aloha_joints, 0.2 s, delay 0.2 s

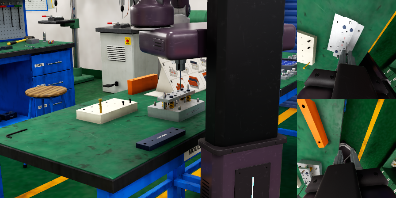R joints 45 33 35 91 1 20 -7, 329 -453 179, 1 0 -100, -63 -78 -1, 26. L joints -40 33 34 89 0 23 -9, 357 -62 191, 0 0 -100, -76 -65 0, 8. Torso joints 903. Base. Camera -1123 713 487, 89 -38 -25, -40 -92 -2
[-0.700, 0.575, 0.597, 1.557, -0.002, 0.409, -0.166, 0.08, 0.779, 0.584, 0.609, 1.595, 0.019, 0.349, -0.116, 0.27, 0.903, 0.000, 0.000, 0.000]

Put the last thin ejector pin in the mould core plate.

[-0.701, 0.614, 0.612, 1.538, -0.009, 0.368, -0.158, 0.00, 0.779, 0.584, 0.609, 1.596, 0.019, 0.348, -0.116, 0.27, 0.903, 0.000, 0.000, 0.000]
